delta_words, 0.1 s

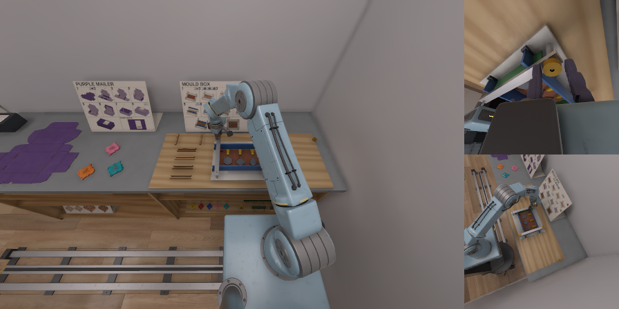R -83 648 592, 0 100 0, 42 0 91, 33. Base. Head 0 54. Camera 741, 0 81 59, 100 0 0

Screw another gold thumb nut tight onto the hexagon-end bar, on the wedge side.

R right 8 near 1 ccw 28 B500500500
